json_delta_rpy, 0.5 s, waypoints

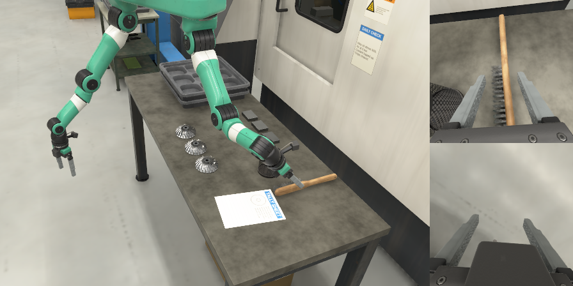R 352 -295 496, 0 0 -100, 0 -100 0, 80. L 73 690 766, -56 35 -75, 53 85 0, 56. Base. Camera 1083 992 1627, -68 -44 -58, -57 82 4

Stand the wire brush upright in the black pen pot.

{"right": {"position": {"x": -0.3, "y": 0.2, "z": -0.1}}, "left": {"position": {"x": -57.3, "y": 52.8, "z": 16.6}, "rotation": {"roll": -9.4, "pitch": -13.9, "yaw": 1.6}}, "base": {"forward": -0.2, "left": 0.1, "turn_left": 0.0}}
